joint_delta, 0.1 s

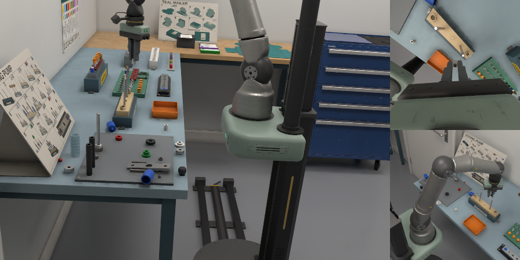R joints 33 15 18 105 -5 60 -63, 481 -138 213, 0 0 -100, 77 -64 0, 13. Torso joints 544. Base. Camera 348 1527 598, -7 -93 -37, -100 4 7

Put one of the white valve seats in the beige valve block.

R515543485451490505471487 B500500500
